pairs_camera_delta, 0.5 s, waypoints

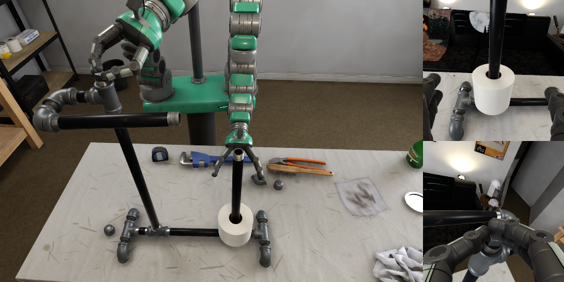R -205 -132 517, -55 78 -29, -83 -56 5, 3, tips 0 -12 145, 12 2 143, -12 15 147. L 85 107 895, -7 91 -40, -99 -4 9, 126, tips 0 75 146, 12 -74 147, -12 -74 147. Camera 925, -4 -72 -70

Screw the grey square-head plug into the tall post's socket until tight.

R: position x=-1 y=+0 z=+1 rotation rx=-0.4 ry=-8.9 rz=-9.1 grip=+9 thumb thumb_x=+0 thumb_y=-6 thumb_z=+0 index index_x=+0 index_y=+6 index_z=+1 middle middle_x=+0 middle_y=+5 middle_z=+0 | L: position x=+0 y=+0 z=+0 thumb thumb_x=+0 thumb_y=+0 thumb_z=+0 index index_x=+0 index_y=+1 index_z=+0 middle middle_x=+0 middle_y=+0 middle_z=+0
